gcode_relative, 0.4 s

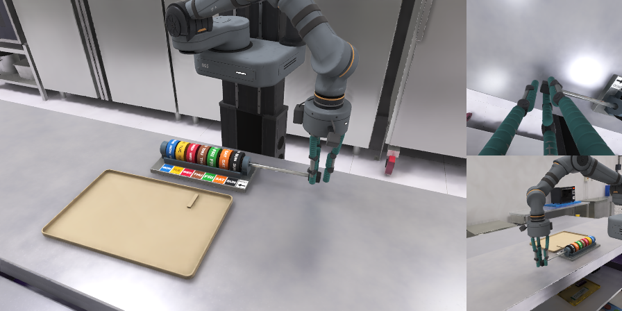R 306 419 49, 0 0 -100, 95 -30 0, 26. Base. Camera 991 624 592, -68 -46 -57, -54 84 -3

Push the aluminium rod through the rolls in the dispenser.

G91 G1 X5.8 Y-25.9 Z0.2 A0.5 B0.2 C-0.2 S0.0
